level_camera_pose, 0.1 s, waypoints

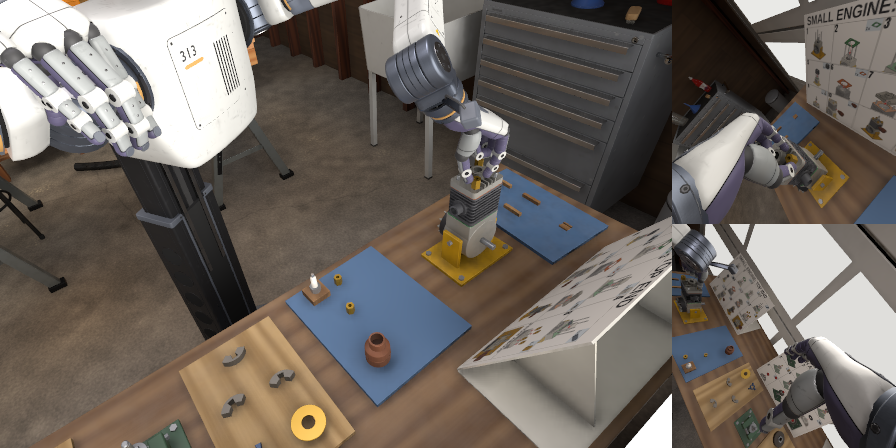R -240 174 362, 0 100 0, 91 0 -41, 96, tips 15 -12 123, 21 106 124, 4 106 125, -13 107 122, -28 104 102. L 191 442 592, 0 100 -1, -95 0 -32, 9, tips 15 -30 124, 15 -64 126, 6 -43 71, -10 -40 63, -22 -39 58. Base. Camera 668, -7 67 74, 99 10 0
R440543341500600500591500459096t500500500i500500500m500500500r500500500l500500500 L548610398500600499405500468009t500500500i500500500m500500500r500500500l500500500 B500500500

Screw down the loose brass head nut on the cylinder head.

R440544341500600500591500459096 L548611398500600500422500438009i499500500m500500502r500500503l500500502
